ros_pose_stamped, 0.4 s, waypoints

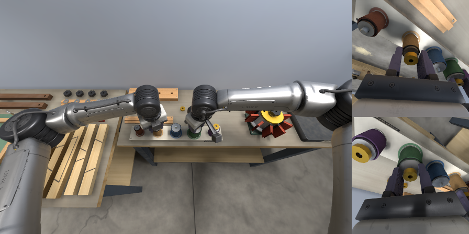R 456 -85 965, 0 0 -100, -63 78 0, 33. L 456 85 964, 0 0 -100, 41 -91 0, 33. Base. Head 0 61. Camera 226 0 1451, 49 0 -87, 0 -100 0
right_pose: {position: {x: 0.4559, y: -0.0853, z: 0.9649}, orientation: {x: -0.332, y: 0.943, z: -0.001, w: 0.001}}
right_gripper: {position: 0.0333}
left_pose: {position: {x: 0.4557, y: 0.0853, z: 0.9638}, orientation: {x: -0.977, y: -0.212, z: 0.000, w: 0.001}}
left_gripper: {position: 0.0329}
base: {forward: 0.0000, left: 0.0000, turn_left: 0.000}
head: {pan: 0.000, tilt: 1.061}

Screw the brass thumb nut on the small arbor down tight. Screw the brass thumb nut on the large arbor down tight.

right_pose: {position: {x: 0.4558, y: -0.0851, z: 0.9644}, orientation: {x: -0.557, y: 0.831, z: -0.001, w: 0.001}}
right_gripper: {position: 0.0203}
left_pose: {position: {x: 0.4558, y: 0.0855, z: 0.9636}, orientation: {x: -0.891, y: -0.453, z: -0.003, w: 0.000}}
left_gripper: {position: 0.0199}
base: {forward: 0.0000, left: -0.0001, turn_left: 0.000}
